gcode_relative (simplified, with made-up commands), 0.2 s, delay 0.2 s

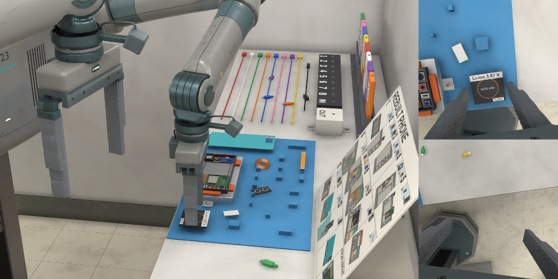R 523 -324 314, 0 0 -100, 0 -100 0, 128. L 508 28 36, 0 0 -100, 31 -95 0, 67. Base. Camera 1047 -1011 768, -39 81 -44, 90 43 -1

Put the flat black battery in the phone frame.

T2 G91 G1 X0.0 Y0.2 Z-4.4 A0.0 B0.0 C0.0 S68.1
